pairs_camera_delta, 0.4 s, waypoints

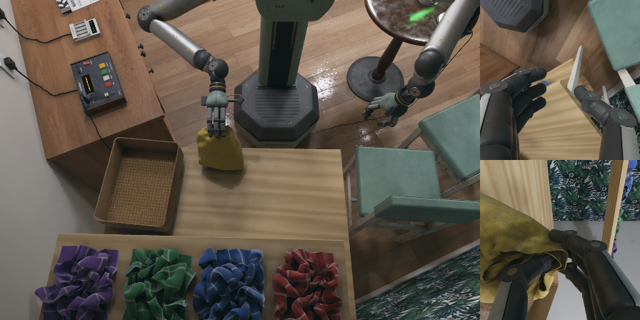R -82 -96 1172, -1 99 -13, -3 -13 -99, 0, tips 0 -11 146, 23 -5 144, 0 7 149, -23 -5 145. L 508 -157 1245, -23 31 92, 73 68 -5, 36, tips 0 28 145, 23 -26 146, 0 -26 147, -23 -26 146. Base. Camera 2008, -3 -38 -93

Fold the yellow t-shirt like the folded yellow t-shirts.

R: position x=-11 y=-23 z=-28 rotation rx=+3.4 ry=-0.1 rz=-0.1 grip=-1 thumb thumb_x=+0 thumb_y=+13 thumb_z=-6 index index_x=+0 index_y=-1 index_z=+0 middle middle_x=+0 middle_y=-12 middle_z=-5 ring ring_x=+0 ring_y=-1 ring_z=+0 | L: position x=+0 y=+0 z=+0 grip=+1 thumb thumb_x=+0 thumb_y=+1 thumb_z=+0 index index_x=+0 index_y=+0 index_z=+0 middle middle_x=+0 middle_y=+0 middle_z=+0 ring ring_x=+0 ring_y=+0 ring_z=+0 | base forward=+0 left=+0 turn_left=+0.0
